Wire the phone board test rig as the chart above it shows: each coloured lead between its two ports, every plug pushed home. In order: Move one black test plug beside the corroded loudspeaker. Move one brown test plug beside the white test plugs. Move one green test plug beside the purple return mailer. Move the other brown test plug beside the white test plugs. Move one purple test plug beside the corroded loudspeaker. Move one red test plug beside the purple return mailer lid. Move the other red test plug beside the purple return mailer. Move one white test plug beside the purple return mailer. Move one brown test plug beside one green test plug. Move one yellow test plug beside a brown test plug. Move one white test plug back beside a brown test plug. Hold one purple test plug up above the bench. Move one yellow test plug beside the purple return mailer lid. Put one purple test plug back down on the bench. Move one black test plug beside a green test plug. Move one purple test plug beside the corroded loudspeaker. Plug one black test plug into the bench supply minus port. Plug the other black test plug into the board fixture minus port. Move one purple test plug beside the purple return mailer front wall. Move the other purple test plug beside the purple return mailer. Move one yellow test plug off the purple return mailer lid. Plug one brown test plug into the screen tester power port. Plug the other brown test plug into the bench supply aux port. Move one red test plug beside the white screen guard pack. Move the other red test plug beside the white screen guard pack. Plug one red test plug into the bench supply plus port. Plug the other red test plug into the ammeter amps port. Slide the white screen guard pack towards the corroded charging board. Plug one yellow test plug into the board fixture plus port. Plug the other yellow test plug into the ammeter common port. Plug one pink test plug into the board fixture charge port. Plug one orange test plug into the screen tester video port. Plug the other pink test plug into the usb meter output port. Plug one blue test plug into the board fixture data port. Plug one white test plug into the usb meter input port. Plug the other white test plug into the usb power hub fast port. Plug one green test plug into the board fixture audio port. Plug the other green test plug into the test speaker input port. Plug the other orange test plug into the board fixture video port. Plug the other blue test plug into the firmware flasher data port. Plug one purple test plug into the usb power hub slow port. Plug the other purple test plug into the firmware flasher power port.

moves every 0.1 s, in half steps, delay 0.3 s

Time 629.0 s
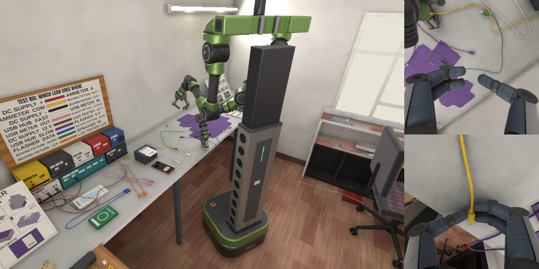C530 R511743611505600505469496595007t500486627i512510630m488511631e573638617 L464675640500600500400500494020t500519629i512482631m488482631e517649569

hold
hold
hold
hold
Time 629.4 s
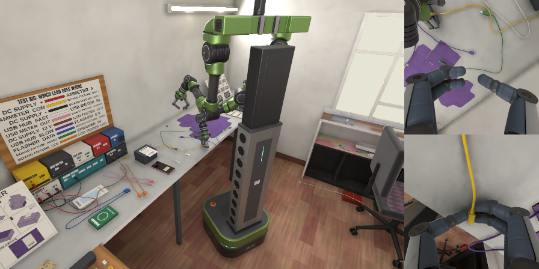C530 R511744611505600506469496595004t500488626i512509628m488509630e573638617 L463675640500600500400500494020t500519629i512482631m488482631e517649569

Rt500503500i500498500m500496498
Rt500499502i500502501m500501500
Rt500494504i500507502m500507501
Rt500493504i500509502m500509501
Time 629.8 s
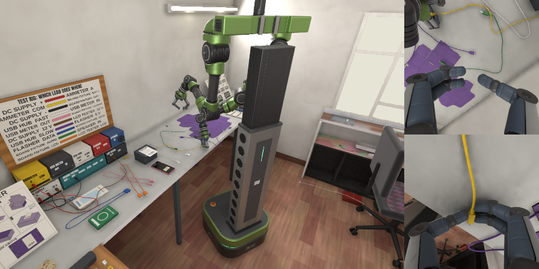C530 R511744611505600506469496595004t500488626i512509628m488509630e573638617 L463675640500600500400500494020t500519629i512482631m488482631e517649569

Rt500491505i500509503m500509501
Rt500490505i500509503m500508501
Rt500489506i500508503m500506501
Rt500488506i500508503m500505501
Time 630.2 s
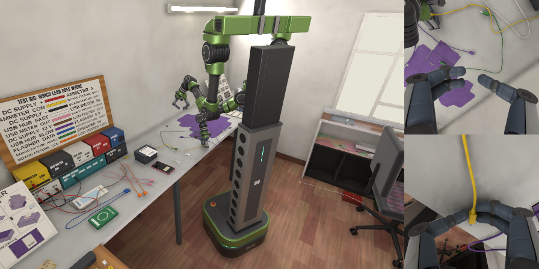C530 R511744611505600506469496595010t500487626i512514629m488515630e573638617 L463675640500600500400500494020t500519629i512482631m488482631e517649569

R508508497t500488507i500507503m500503501
Rt500487507i500506503
R508500497t500492505i500504502
R510488497t500498502i500499500m500498499
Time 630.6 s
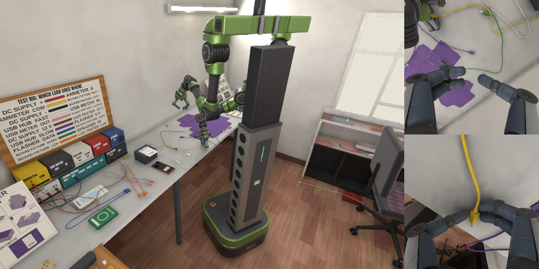C530 R511743611504600506469496595018t500485626i512518629m488521630e573638617 L464675640500600500400500494020t500519629i512482631m488482631e517649569

R514470500t500502500i500495499m500495498
R522448503t500507497i500492497m500493497
R527436508
R533440508t500496502i500501501m500500501
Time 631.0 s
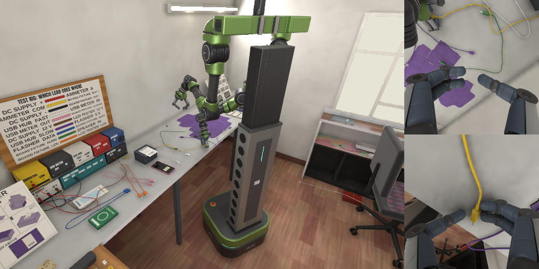C530 R511743611505600506469496595022t500482629i512521631m488521631e574639617 L463675640500600500400500494020t500519629i512482631m488482631e517650569

R527454508
R518472504
hold
hold
